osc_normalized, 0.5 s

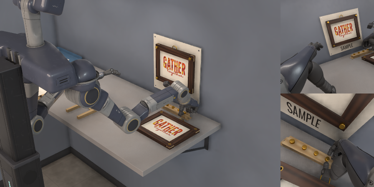R 701 -161 936, 0 21 -98, 100 1 0, 12, tips 17 28 106, 17 66 108, 6 44 74, -10 40 66, -22 39 60. L 508 181 1033, 52 -48 -70, -80 0 -59, 96, tips 15 36 106, 21 -129 107, 4 -130 108, -12 -131 104, -31 -125 83. Base. Camera -626 -1316 1964, 59 66 -46, 74 -68 -3

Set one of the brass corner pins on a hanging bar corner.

[0.001, -0.003, -0.006, 0.000, 0.000, 0.000, 0.93, 0.002, 0.015, 0.000, 0.003, -0.036, 0.001, 0.000, 0.000, 0.000, 0.000, 0.000, 0.000, 0.000, 0.000, 0.000, 0.000, 0.000, 0.000, 0.000, 0.000, 0.000, -1.00, 0.000, 0.000, 0.000, 0.000, 0.000, 0.000, 0.000, 0.000, 0.000, 0.000, 0.000, 0.000, 0.000, 0.000, 0.000, 0.000, 0.000, 0.000]
